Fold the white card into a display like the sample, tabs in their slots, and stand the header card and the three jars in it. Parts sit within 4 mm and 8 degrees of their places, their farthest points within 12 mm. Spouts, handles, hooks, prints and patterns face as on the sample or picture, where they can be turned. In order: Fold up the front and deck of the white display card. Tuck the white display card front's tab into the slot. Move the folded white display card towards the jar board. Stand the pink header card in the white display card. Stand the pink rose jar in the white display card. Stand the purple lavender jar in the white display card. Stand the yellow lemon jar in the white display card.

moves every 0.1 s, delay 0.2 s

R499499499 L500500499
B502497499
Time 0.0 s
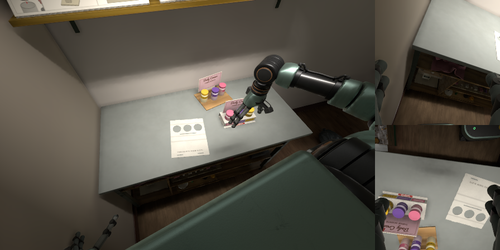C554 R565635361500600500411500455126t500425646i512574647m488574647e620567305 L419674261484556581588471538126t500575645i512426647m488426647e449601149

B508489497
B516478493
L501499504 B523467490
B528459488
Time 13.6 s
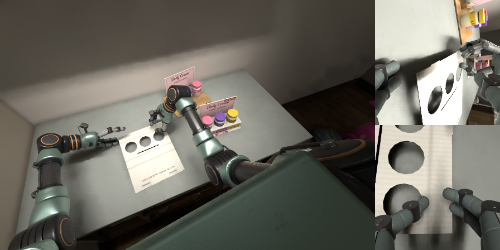C554 R463658365447585495451474583022t500480645i512515645m488524647e530621297 L424655350571550550556417503099t500559645i512442646m488442646e422616252

R501500499 L514499506
R500501499 L509499503
R500501499 L504499501
hold
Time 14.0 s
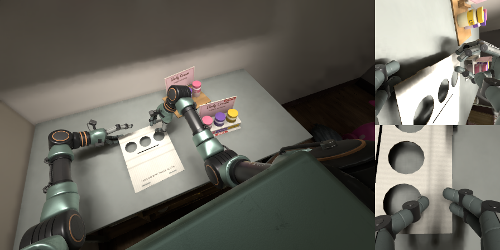C554 R463658364447585495451474583022t500480645i512515645m488524647e530621297 L431655353571550550556417503099t500559645i512442646m488442646e425616253

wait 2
Rt500502499i500502501m500495499
R501498499t500492501i500512502m500504500
Rt500481501i500523502m500515500
R501497499t500478501i500524501m500519500
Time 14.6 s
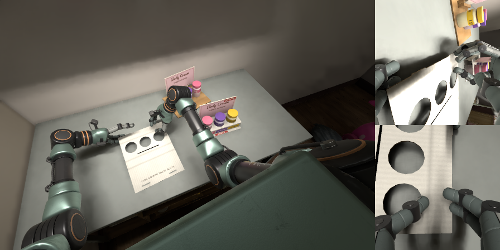C554 R462659365447585495451474583023t500480645i512516645m488523647e530621297 L431655354571550550556417503099t500559645i512442646m488442646e425616253

R500494499t500484500
R500491499500500501500
R498489494499500503500
R496489488498500505500
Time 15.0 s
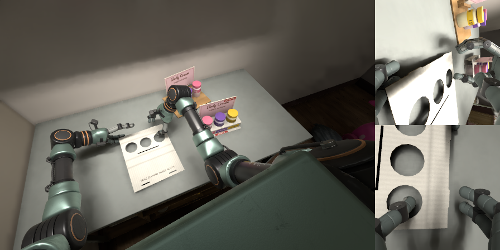C554 R463657364447585495451474583062t500460646i512539647m488539647e530621297 L431655354571550550556417503099t500559645i512442646m488442646e425616253

R492496478496499510500
R489505469494499514500
R487509465493500516500
R486510464492500517500
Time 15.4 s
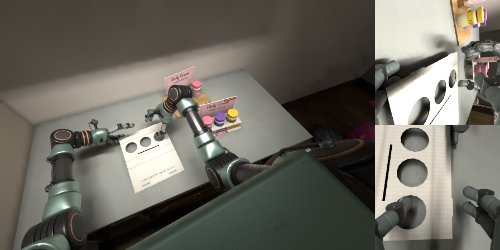C554 R460655358438578491453472584068t500457646i512542647m488542647e533624292 L431655354571550550556417503099t500559645i512442646m488442646e425616253

R485510463492499517500 L501499499
R486510464493499516500
R488512468495499515500
R491513476498499513500
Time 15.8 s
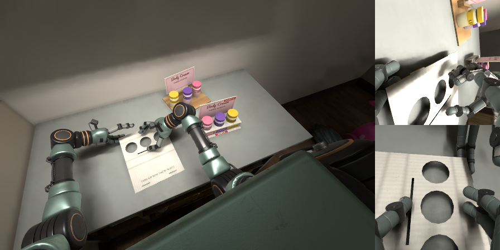C554 R453659342421559483460471587068t500457646i512542647m488542647e536628280 L431655354571550550556417503099t500559645i512442646m488442646e425616254

R496514486502500508500
R500514494504500503500
R502512497501500499500
R502515498498500496500t500498500
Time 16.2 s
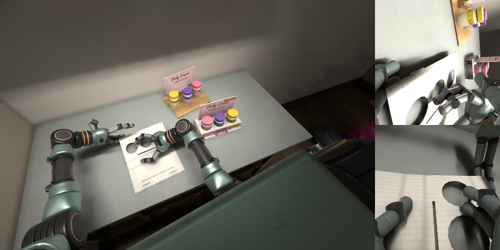C554 R449664334413546481464467587067t500457646i512542647m488542647e537629274 L431655354571550550556417503100t500559645i512442646m488442646e425616254

R501516500494500495500 Lm500501501
R501516502491500494500t500493501
R502516502491500493500t500491502
R502516500492501493500t500491501 Lm500503501
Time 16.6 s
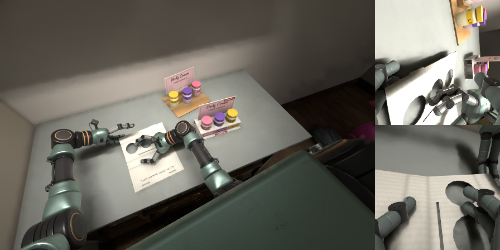C554 R449665334414546478463473589062t500463644i512542647m488542647e536629277 L431655354571549550556417503100t500559645i512442646m488441646e425616255

R503516498493501493500t500491501 Lm500503501
R503515498495501494500t500490501
R504515497497501496500
R504514497t500489501m500502501 L501498500500500501500m500504501
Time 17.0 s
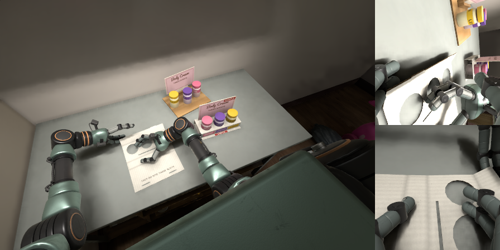C554 R449666334417548472462487591064t500461645i512542647m488541646e535628282 L431655354571549550555417503101t500559645i512442646m488440646e425616255

Rt500488501
Rm500503501
Rt500488501 Lm500506502
Rt500487500m500504500 L502497500
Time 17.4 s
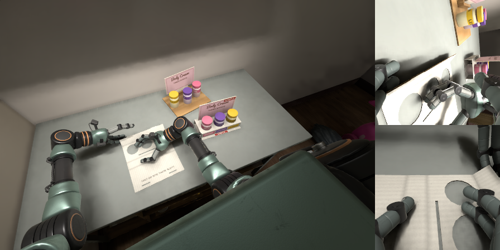C554 R449666334417548471462488592064t500460645i512542647m488540647e535628282 L431655354571549551556417503101t500559645i512442646m488440646e425616254

L502496500
Rt500486500m500505500 L503494499m500508502
L504492497m500509502
Rm500506501 L504491495m500510502
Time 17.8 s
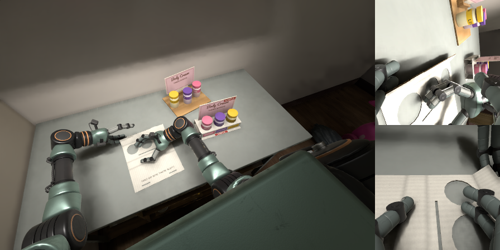C554 R449666334417548471462488592065t500459645i512542647m488540646e535628282 L431655354571549551556417503102t500559645i512442646m488438646e426616253

Rt500486501m500507501 L505491493m500511502
Rt500486500 L506493492m500512502
Rt500485500m500508500 L505495493m500512502
L505498493m500511501
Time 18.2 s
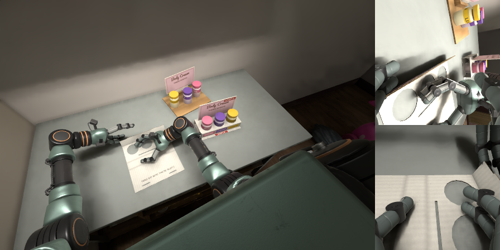C554 R449666334417548471462489592065t500458645i512542647m488540647e535628282 L432652351571550551556417502101t500559645i512442646m488439646e427619250

R504514496m500508500 L504499494498500499500
Rt500485500 L503500496
Rm500508501 L501501498499500500500m500503500
L499502502m500502500
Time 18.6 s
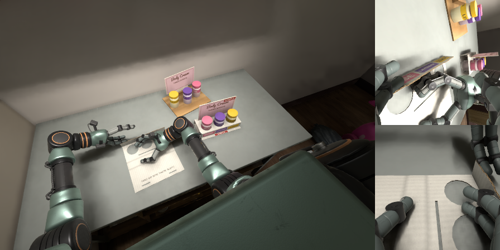C554 R448666334417547471462489592066t500458645i512542647m488541646e535628282 L434650349571550550556417503097t500559645i512442646m488447647e428620249

Rm500509501 L497503507m500500501
Rt500485499m500509500 L495505509m500499501
L494507510m500498500
Rm500509500 L495509508m500497500
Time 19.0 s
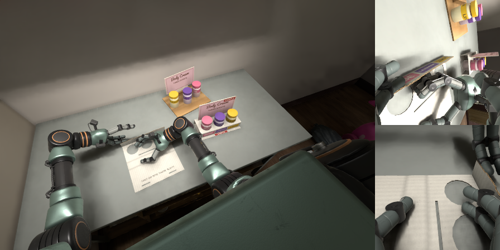C554 R448666335417548472462489592066t500458646i512542647m488541647e535628282 L433651351571550550556417502097t500559645i512442646m488447647e427618252

R504513496 L497508506m500496499
R504509497 L498505504m500496499
R505503498500500498500t500487500m500510501 L499503503m500497499
R511493502501500500500t500491501i500499500m500503501 L499501501
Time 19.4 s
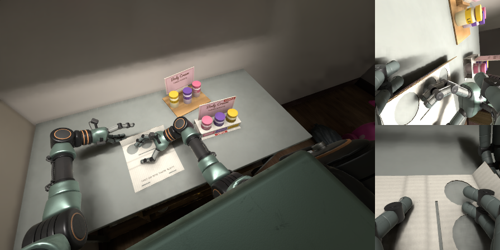C554 R448666334417548472463489592068t500457645i512542647m488541646e535628282 L431654354571550550556417503098t500559645i512442646m488445647e425615255

R520483503501502501500t500507500i500492499m500488499
R528483498501509502500t500526498i500483498m500477498
R534492489500515503500t500538493i500476495m500471495 L502498498501500500500
R535497486501517504500t500499500i500507501m500504500
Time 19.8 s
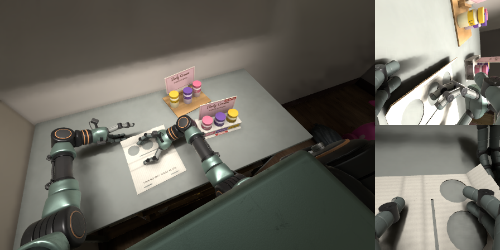C554 R455662335416547475466488593069t500453646i512538646m488541647e543630276 L431655354571550550556417503100t500559645i512442646m488442646e425615254

R535499485501518504500t500485502i500515502m500514502
R534500485500518504500t500481503m500517502
R533501486500517504500
R532503486500515503500
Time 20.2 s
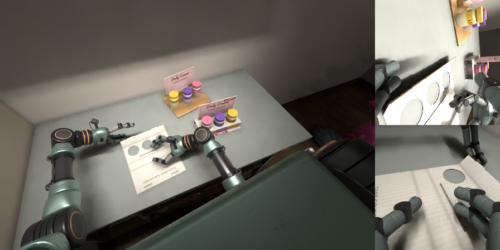C554 R468661330410544496489487598052t500465645i512534647m488534646e556631262 L431655355571549550556417503100t500559645i512442646m488442646e425615255

R528505488500511503500
R520506492500506502500
R513507496
R505504498
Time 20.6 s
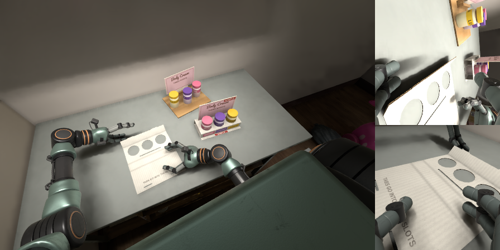C554 R481662325409539515511487599067t500457646i512541647m488542647e572627247 L431655355571549550556417503100t500559645i512442646m488442646e425615255

hold
hold
hold
hold
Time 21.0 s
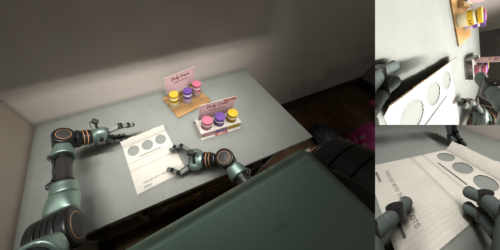C554 R485664324409539517513487598067t500457646i512541647m488542647e575626246 L431655355571550550556417503100t500559645i512442646m488442646e425615255

hold
hold
hold
R500500499
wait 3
R503501498 L501499498
R506504497500499500500 L501499497500499500500
R505508497 L502499496
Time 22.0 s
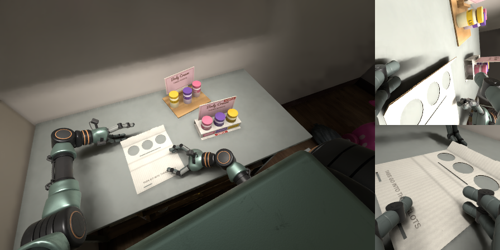C554 R485664324409539517513487598067t500457646i512541647m488542647e575626246 L431655355571550550556417503100t500559645i512442646m488442646e425615255

R503510498 L503499496500499500500
R501509499 L503499496
R501511499 L501499496500499500500
R501511500 L501498497
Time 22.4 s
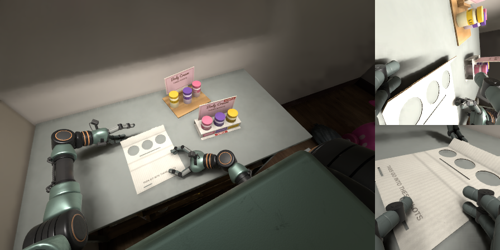C554 R486667324409538516512488599067t500458645i512541647m488542647e576626247 L432655354570550551556417503100t500559645i512442646m488442646e426617253

L501496498
R501511499t500499500 L502491498
R501511499502500497500t500499500 L502486497
L503482495
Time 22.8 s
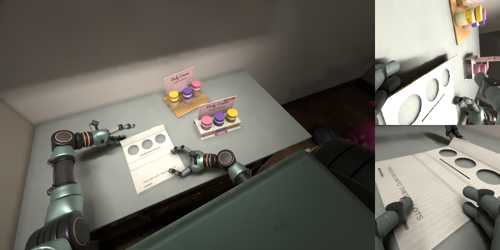C554 R486667325408537515512489599067t500457645i512541647m488542646e576626248 L432654353570550552556417504100t500559645i512442646m488441646e427618252

L504478493m500501501
L505475491
Rt500498501 L506473489m500502501
L508472484499500499500
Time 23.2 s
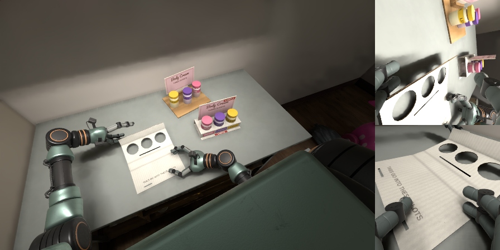C554 R486667324408537516512488599067t500457645i512541647m488542646e576626248 L434645350570550552556417504100t500559645i512442646m488441647e428620249

Rm500500501 L510472481498500499500
L512474479498501499500
L513476477498501498500m500502500
Rt500498501 L513479474497500498500
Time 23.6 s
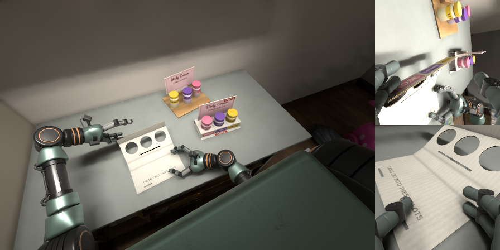C554 R486667324408537515512489599067t500457645i512541647m488542646e576626248 L437633343570550551556417505100t500559645i512442646m488441647e431623244

L514482473497500498500
L515486472
Rm500501500 L515490471498501499500
L516494469497500499500
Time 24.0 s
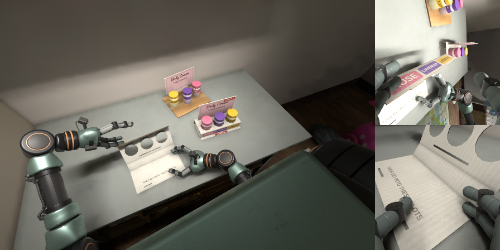C554 R486667324408537516512489599067t500457646i512541647m488542647e576626248 L443624331571550549554416508099t500559645i512442646m488443647e435627237

L516498469498500499500
L515502471m500499499
Rt500497500 L514505474501501499500
L512508478501501500500
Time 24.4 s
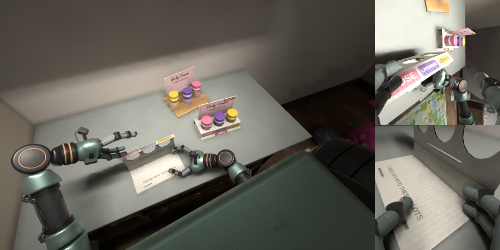C554 R486667324408537515512489599067t500458646i512541647m488542647e576626248 L450622317571551548554416510099t500559645i512442646m488444647e442630226

L509510482m500498500
L507512485500500500500m500497500
Ri500502500 L506513489
Rt500496501i500503500 L504513492m500496500
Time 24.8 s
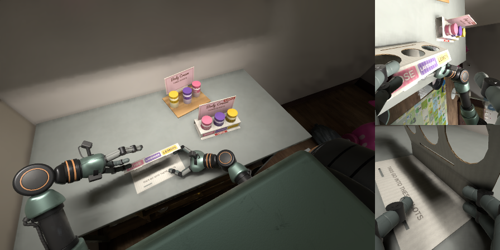C554 R486667325408537516512489599067t500458645i512540647m488542647e576626248 L455625309571551549554416508099t500559645i512442646m488444646e446631219

L503512494m500495500
Ri500504500 L502511497
Rt500495500 L501510500499500499500m500494499
L499511503496500497500m500493499
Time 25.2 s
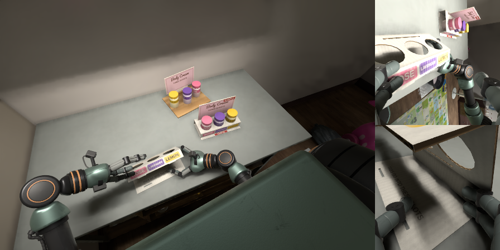C553 R486667325408537515512489599066t500458646i512540647m488543647e576626249 L457630304571551549554416508098t500559645i512442646m488445647e450631211

Rm500499500 L497511506493500496500
L496509508492500496500m500493499
Rt500495501 L496507508492500496500
Ri500499500 L497505506494500497500m500492499
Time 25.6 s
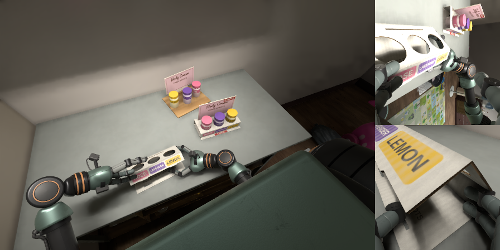C553 R486667325408537516512488599068t500457645i512543647m488542647e576626249 L457634305573551545550415515099t500559645i512442646m488444647e448631213

L498503503
Ri500499500 L500501499499500500500
L501499497m500492498
L501498498
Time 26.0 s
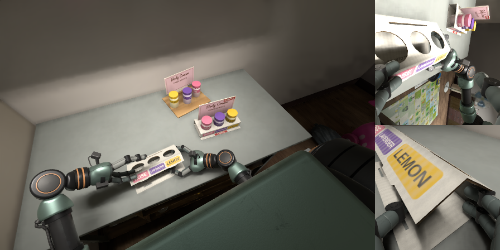C554 R486667325408537515512489599068t500457646i512543647m488542647e576626248 L457636306575551541547414521099t500559645i512442646m488443647e447631215

Rt500495500m500501500
Lm500497499
Lm500498499
R501510499 Lm500499500
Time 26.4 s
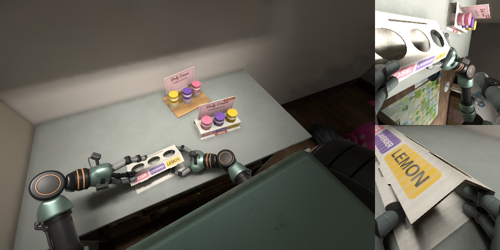C554 R486667325408537515512489599068t500457646i512542647m488542647e576626249 L457635305575552541548415521101t500559645i512442646m488438646e448631215

R501507499 Lm500499500
R502503498i500500499 Lm500500501
R510499493502501496500 Lm500501500
R519495486501502496500 L500500500
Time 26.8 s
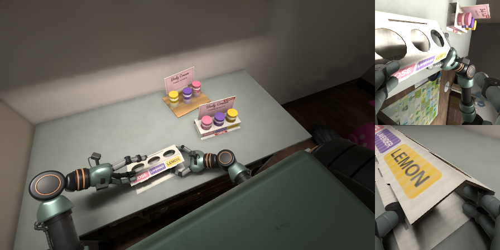C554 R486667325408537516512489599068t500457645i512542647m488542646e576626248 L457635305575552541548415521101t500559645i512443646m488439646e448631215

R529493481501503495500 L502501497502500500500i500498501
R535490480500503494500t500502500i500500501 L504504493
R530483486500498491500t500504500 L505507491503500501500m500500501
R520477495499492490500 L505510490504500502500m500501501
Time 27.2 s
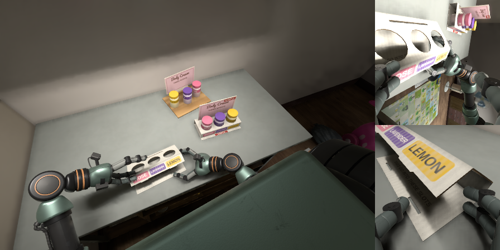C554 R494665319411542518515488598072t500453646i512542646m488542647e586621243 L457636304575552541547414521100t500559645i512443647m488441646e448631213

R512477501499491491500 L505513490505500503500i500499499
R507482503499491493500 L505514490505500503500m500501500
R504487502499494495500 L505513491505500502500
R502492500500496497500 L503512492505500502500
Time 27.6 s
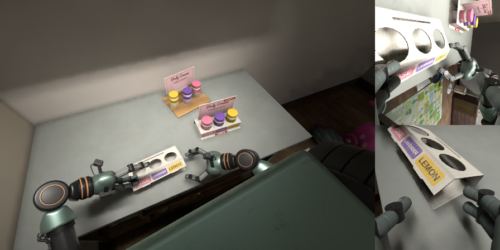C554 R504656316417555510503487599069t500456646i512542647m488542647e606610254 L460641299573552545551415515100t500559645i512443647m488442647e453631204

R501497499 L502510494504500502500
L501507496i500497500
hold
L500501499
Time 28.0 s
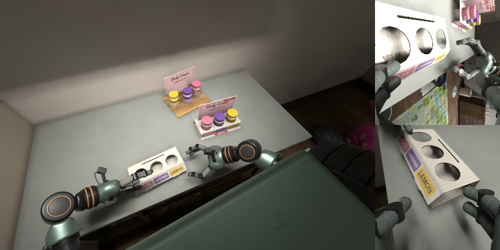C554 R505653316419558505498488599069t500456646i512542647m488542647e608609258 L461645297572551548553416510099t500559645i512443647m488442647e455630200

Li500497499
Li500497499
hold
Li500497499
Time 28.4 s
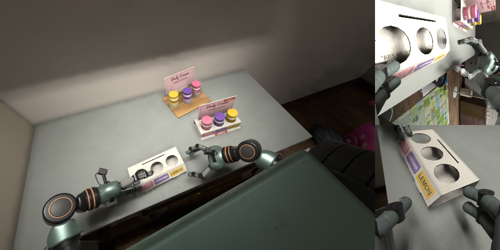C554 R505654316419558505498488599069t500456646i512542647m488542647e608609258 L461646297572551548553416510100t500559645i512442646m488442647e455630199

hold
L499500499i500497500
hold
Li500497500
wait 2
R495499499499499500500t500496500i500505500m500504500
R489498499498497500500 L500499499
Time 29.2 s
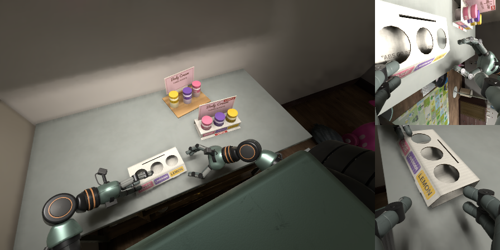C554 R505654316419558505498488599069t500456646i512542647m488542647e608609258 L461646297572551548553416510100t500559645i512442647m488442647e455630199

R480497499498495501500
R471497498497492502500 L500499499
R461496498496489502500 L499498499
R454496498495487502500
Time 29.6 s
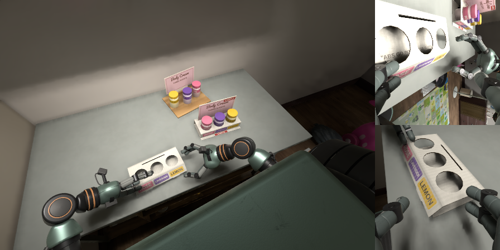C554 R497653316418557497490491599076t500453646i512546647m488546647e594619256 L461646297571551548553416510100t500559645i512441647m488442647e455630199

R450498498494486503500 L499499500
R449500497494485503500 L500499500
R451502497494486503500
R453503498495487503500
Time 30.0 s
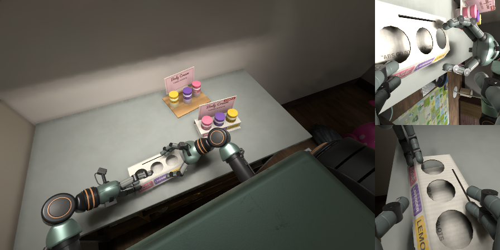C554 R476652315418552476470498596076t500453646i512546647m488546647e561631259 L461645297572551548553416510100t500559645i512441647m488442647e456630200

R462506498497489502500 L501499499
R473509498498492502500 L501497499
R488510497 L501494499
R498509497501499500500 L502493498i500499500
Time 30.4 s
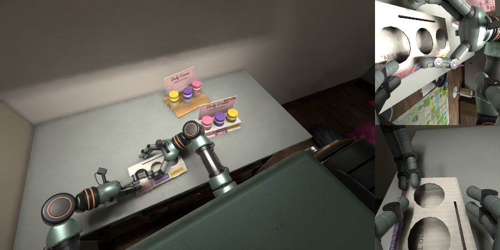C554 R459655313422547459455503589076t500453646i512546647m488546647e541630266 L461645297572551548553416510100t500559645i512441647m488442647e456630199

R502505498501500500500 L506494494500500499500
L509497491499498498500i500501500
L510502490497495496500i500502500
L511505490496493495500
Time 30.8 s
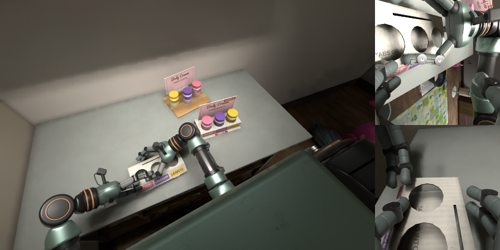C554 R458658313422547459454502589077t500453646i512546647m488546647e539630266 L463643295572550548552415511101t500559645i512440646m488442647e457630199

L511507491495492494500
L510508492495492494500
L507510493497494496500
L505513495498496497500
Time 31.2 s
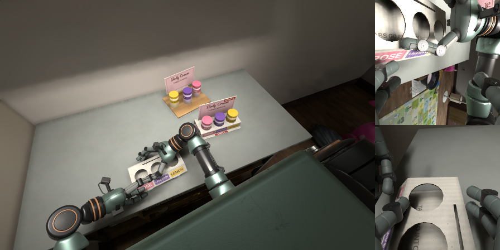C554 R458658313422547459454502589077t500453646i512546647m488546647e540630266 L467646291570548553542412523100t500559645i512442646m488442647e466626192

L503513497
L501512498
R501500499500500500500 L499508501
R501500498 L498505504501500501500
